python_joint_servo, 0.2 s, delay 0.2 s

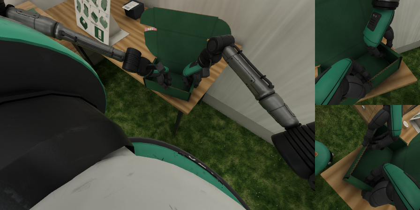R joints 61 -2 -67 66 61 -81 -40, 456 116 834, 5 -32 -95, -13 94 -32, 9, tips 15 37 124, 21 60 125, 4 62 124, -12 63 121, -28 60 109. L joints -48 103 17 131 35 -28 89, 374 214 843, -9 -35 -93, -100 2 9, 0, tips 18 -42 124, 21 -55 125, 4 -52 124, -12 -49 121, -28 -52 110. Torso joints 275. Base. Head 35 59. Camera 92 39 1309, 35 30 -89, 57 -82 -5
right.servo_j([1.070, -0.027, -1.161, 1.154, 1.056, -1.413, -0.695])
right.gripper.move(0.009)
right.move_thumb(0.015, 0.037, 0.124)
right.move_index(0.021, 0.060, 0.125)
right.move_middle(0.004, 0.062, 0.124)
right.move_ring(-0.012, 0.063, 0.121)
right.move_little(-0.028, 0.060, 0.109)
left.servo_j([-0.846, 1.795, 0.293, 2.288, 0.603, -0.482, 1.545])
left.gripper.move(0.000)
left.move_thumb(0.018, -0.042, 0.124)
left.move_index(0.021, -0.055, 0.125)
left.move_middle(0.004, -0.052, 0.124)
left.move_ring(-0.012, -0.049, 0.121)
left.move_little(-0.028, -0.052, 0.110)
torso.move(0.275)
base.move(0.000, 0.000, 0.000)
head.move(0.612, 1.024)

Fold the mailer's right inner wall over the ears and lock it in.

right.servo_j([1.143, -0.076, -1.267, 1.072, 1.079, -1.423, -0.653])
right.gripper.move(0.000)
right.move_thumb(0.018, 0.056, 0.116)
right.move_index(0.020, 0.050, 0.122)
right.move_middle(0.004, 0.058, 0.123)
right.move_ring(-0.012, 0.062, 0.121)
right.move_little(-0.028, 0.059, 0.108)
left.servo_j([-0.869, 1.804, 0.299, 2.278, 0.594, -0.481, 1.558])
left.move_thumb(0.020, -0.076, 0.103)
left.move_index(0.019, -0.035, 0.115)
left.move_middle(0.005, -0.044, 0.120)
left.move_ring(-0.011, -0.045, 0.119)
torso.move(0.274)
head.move(0.611, 1.024)
